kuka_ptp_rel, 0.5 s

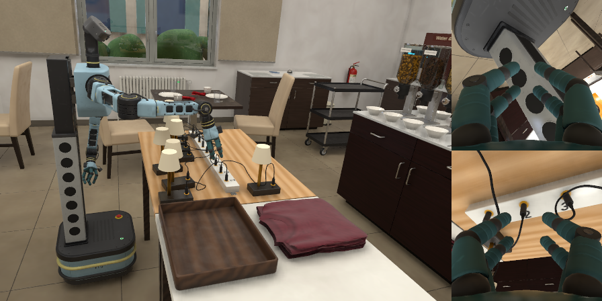R joints 78 73 -78 74 80 -71 -70, 551 -537 924, 31 -10 -95, 32 95 0, 38, tips 18 -27 131, 19 27 131, -19 27 131, -19 -27 131. L joints -6 33 -97 33 7 50 -146, -26 223 473, -10 -77 -63, 66 -53 53, 17, tips 19 17 131, 19 -17 131, -19 -16 131, -19 17 131. Torso joints 667. Base. Camera 64 -1819 1465, 36 86 -36, 93 -36 7

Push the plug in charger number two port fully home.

R: PTP_REL {A1 -1.62, A2 -1.67, A3 0.14, A4 -3.62, A5 1.80, A6 0.62, A7 -4.82}
R: GRIP(38.2)
L: PTP_REL {A1 -0.01, A2 0.04, A3 0.01, A4 0.08, A5 0.01, A6 -0.05, A7 -0.03}
L: GRIP(17.6)
